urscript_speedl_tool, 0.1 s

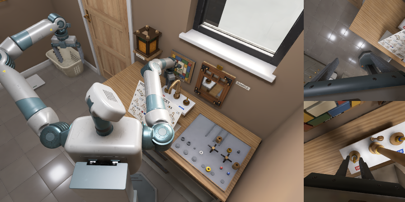R 161 1150 1096, 0 100 0, 27 0 -96, 38. L -492 765 942, 0 100 0, 100 0 -2, 128. Base. Camera 1279, 2 78 63, 100 -2 0

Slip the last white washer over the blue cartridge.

speedl(in_tool([0.002, 0.037, -0.288, 0.00, 0.00, 0.35]), a=5) # right
rq_move(179) # right
speedl(in_tool([0.000, 0.000, 0.000, 0.00, 0.00, 0.00]), a=5) # left
rq_move(0) # left
set_base([0.000, 0.000, 0.00])
